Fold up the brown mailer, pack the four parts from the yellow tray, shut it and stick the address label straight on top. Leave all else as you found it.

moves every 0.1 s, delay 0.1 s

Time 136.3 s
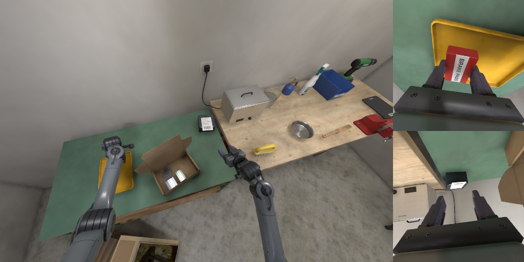C559 R540673325469559575408500461058e567653196 L374702315467594490530500405051e416636236

L500499501
hold
L496497489500503500497
L490492469500509500500
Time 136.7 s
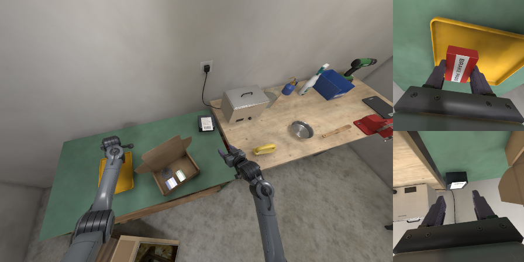C559 R540673325469559575408501461058e567653196 L375702315467594490530500405051e416636236

L485490452500512500500
L484489448500513500500
L488488451500514500500
L494488453500515500500
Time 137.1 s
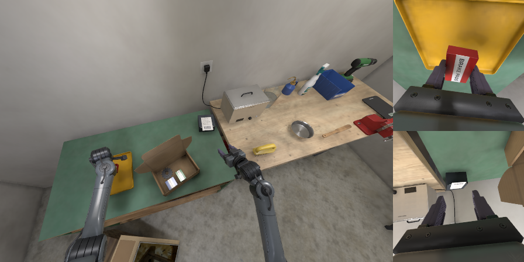C559 R540673325469559574408500461058e567653196 L369698297466594495514500401051e412644214

L506490456499517500500
L521492464499518500500
L535494474500518500500
L545495482500518500500
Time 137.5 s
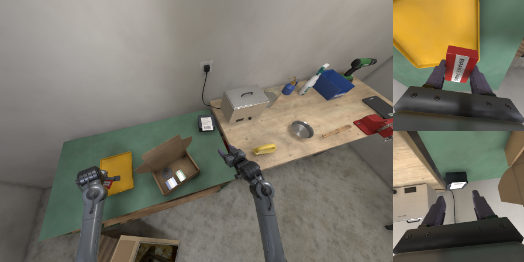C559 R540673325469559574408500461058e567653196 L372693278466594504488500401051e415649190

L549496487500518500500
L550497488500518500500
L551497489500518500500
L551497490500517500500
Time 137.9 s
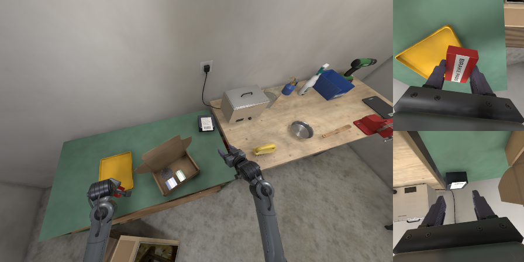C559 R540673325469559575408501461058e567653196 L393692271468594513461500408051e419648175

L552497496500516500500
L552497503500515499500
L550498512500513499500
L548499521500510500500
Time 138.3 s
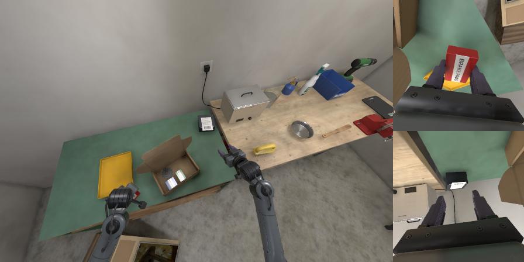C559 R540673325469559575408501461058e567653196 L416690269473594521439500420051e412644170

L544500528500507500500
L542499533500506500500
L542499535500505499500
L541499535500505499500
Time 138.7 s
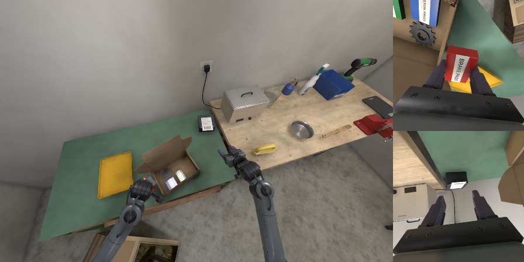C559 R540673325469559575408501461058e567653196 L436690280475594524430500429051e409646187

L541500534500505500500
L541500534500505500500
L541499534500505500500
L541499534500505500500
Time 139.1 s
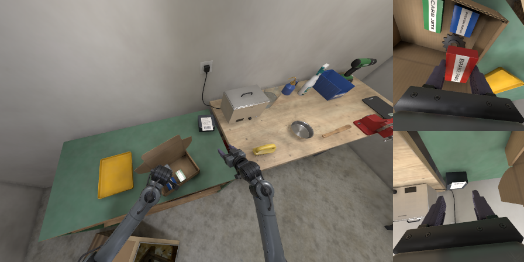C559 R540673325469559575408501461058e567653196 L456690297477594526424500435051e421649210

L540500534500505499500
L540501533500505499500
L534512527500504500500
L521530519501503500500
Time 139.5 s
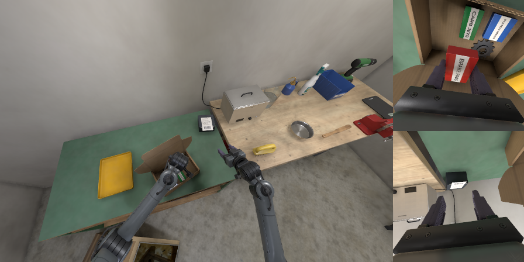C559 R540673325469559575408501461058e567653196 L472691310479594527420500440051e431647222

L508545510
L501551504
L499542501
L498526500
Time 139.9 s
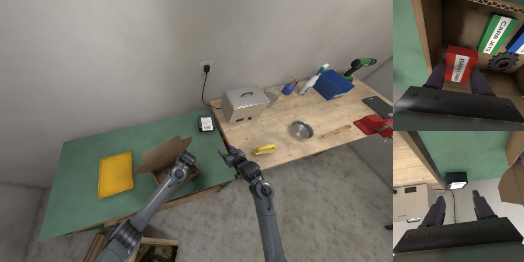C559 R540673325469559575408501461058e567653196 L478708316480594528418500442051e439646227

L498513499500500500509
hold
hold
hold
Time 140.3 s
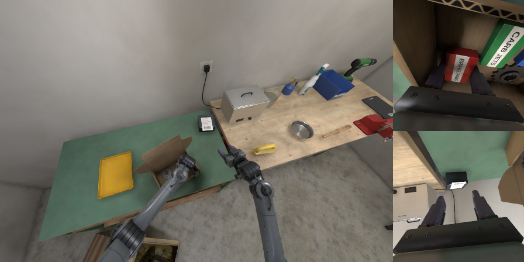C559 R540673325469559575408501461058e567653196 L478716316480594528418500442051e440647227

hold
hold
L500489500
L501468499
